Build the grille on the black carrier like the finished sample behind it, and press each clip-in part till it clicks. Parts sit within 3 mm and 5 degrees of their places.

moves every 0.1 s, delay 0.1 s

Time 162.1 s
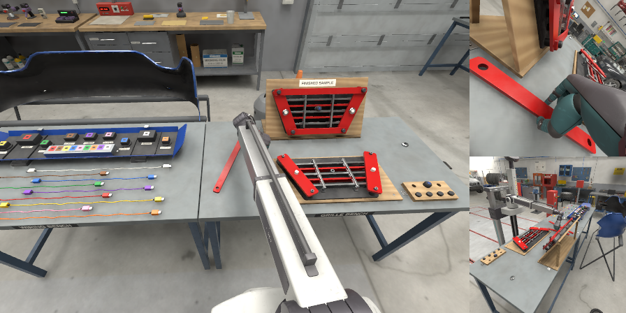C548 R538699448500600500600500504010t515524622i516566623m506533580r492530572l483530563e516645419 E497547

R505442496500497499500m500499496r500499496l501500498
R518450484500491500500m500499496r500499496l500500498
R533466472499483500500
R543483463499477500500m500500497r500500496l500501499
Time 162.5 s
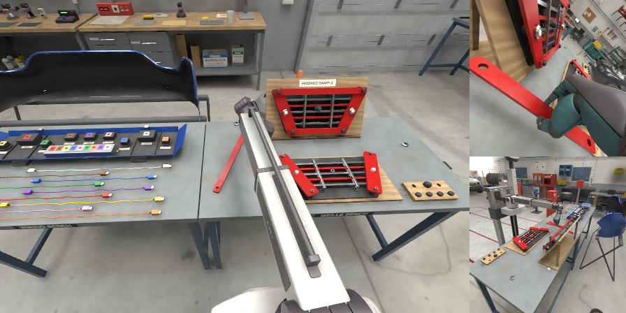C548 R542677445500600501599500511010t515524622i516566623m507532575r492528568l484530559e519626413 E497547

R548497458500474500500
R550504456500473500500
R549504457500474500500m500501498r500501498
R550504457500473500500
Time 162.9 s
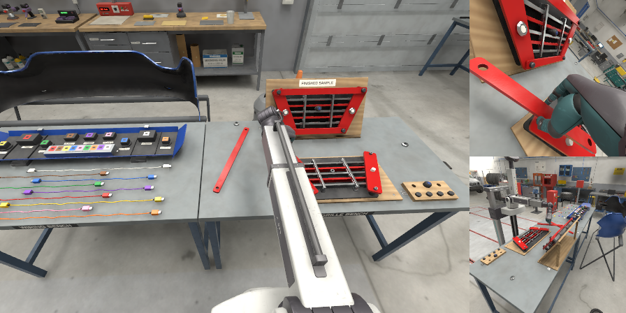C548 R562674428500600500588500547010t515524622i515566623m507532572r492528565l483531557e540623386 E497547

R550504457500473500500
R550504456500473500500
R549504457499474500500
R549504457499474500500
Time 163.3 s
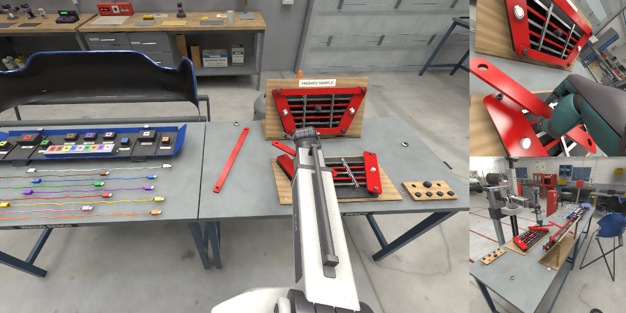C548 R583675409499600501562500579010t515524622i515566623m507533570r492529565l483531557e565625360 E497547

R549504457499473500500
R549504458499473499500
R547504460499474499500
R541504464499477500500
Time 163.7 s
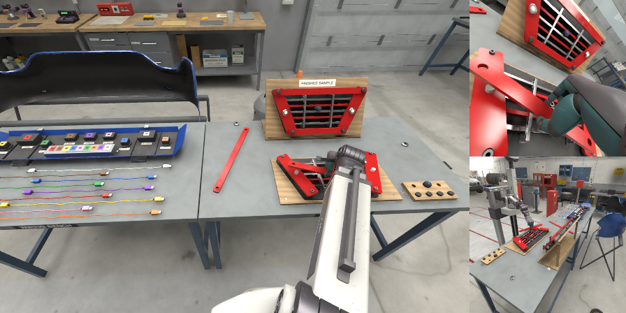C548 R605677390499600500526500597010t515524622i515566623m507533570r492529565l483531557e590626340 E497547

R534505470499481500500
R523511481499487500500
R511516492499493500500
R503511498
